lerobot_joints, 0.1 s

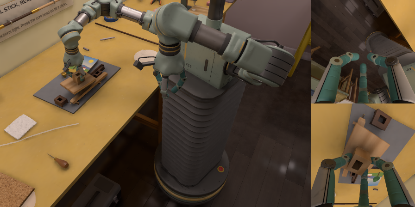R joints 122 63 -124 96 -118 105 -101, 475 -463 134, 2 -15 -99, 12 -98 15, 37, tips 0 -38 149, 16 14 150, -16 14 150. L joints 133 28 -95 88 -101 133 -75, 433 130 390, 0 0 -100, 0 -100 0, 24, tips 0 20 147, 17 -10 147, -17 -10 147. Torso joints 386. Base. Camera 862 523 921, -48 -51 -71, -72 69 0
{"right_j1.pos": 121.6, "right_j2.pos": 63.3, "right_j3.pos": -123.7, "right_j4.pos": 96.5, "right_j5.pos": -118.1, "right_j6.pos": 104.9, "right_j7.pos": -100.9, "right_grip.pos": 26, "right_thumb_x.pos": 0.0, "right_thumb_y.pos": -37.6, "right_thumb_z.pos": 149.4, "right_index_x.pos": 16.2, "right_index_y.pos": 13.7, "right_index_z.pos": 150.4, "right_middle_x.pos": -16.3, "right_middle_y.pos": 13.7, "right_middle_z.pos": 150.1, "left_j1.pos": 132.7, "left_j2.pos": 27.5, "left_j3.pos": -95.4, "left_j4.pos": 88.2, "left_j5.pos": -101.2, "left_j6.pos": 133.0, "left_j7.pos": -74.9, "left_grip.pos": 17, "left_thumb_x.pos": 0.0, "left_thumb_y.pos": 20.2, "left_thumb_z.pos": 146.6, "left_index_x.pos": 17.3, "left_index_y.pos": -9.8, "left_index_z.pos": 146.8, "left_middle_x.pos": -17.3, "left_middle_y.pos": -9.8, "left_middle_z.pos": 146.8, "t1.pos": 386.5, "forward.pos": 0.0, "left.pos": 0.0, "turn_left.pos": 0.0}

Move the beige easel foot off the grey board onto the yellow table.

{"right_j1.pos": 120.3, "right_j2.pos": 60.3, "right_j3.pos": -119.7, "right_j4.pos": 107.2, "right_j5.pos": -117.8, "right_j6.pos": 108.0, "right_j7.pos": -80.7, "right_grip.pos": 15, "right_thumb_x.pos": 0.0, "right_thumb_y.pos": -15.2, "right_thumb_z.pos": 143.4, "right_index_x.pos": 8.7, "right_index_y.pos": 0.4, "right_index_z.pos": 145.6, "right_middle_x.pos": -7.9, "right_middle_y.pos": 1.1, "right_middle_z.pos": 145.4, "left_j1.pos": 132.6, "left_j2.pos": 27.5, "left_j3.pos": -95.3, "left_j4.pos": 88.3, "left_j5.pos": -101.2, "left_j6.pos": 132.9, "left_j7.pos": -74.8, "left_grip.pos": 17, "left_thumb_x.pos": 0.0, "left_thumb_y.pos": 20.2, "left_thumb_z.pos": 146.6, "left_index_x.pos": 17.7, "left_index_y.pos": -9.6, "left_index_z.pos": 146.3, "left_middle_x.pos": -17.7, "left_middle_y.pos": -9.6, "left_middle_z.pos": 146.3, "t1.pos": 386.6, "forward.pos": 0.0, "left.pos": 0.1, "turn_left.pos": 0.0}
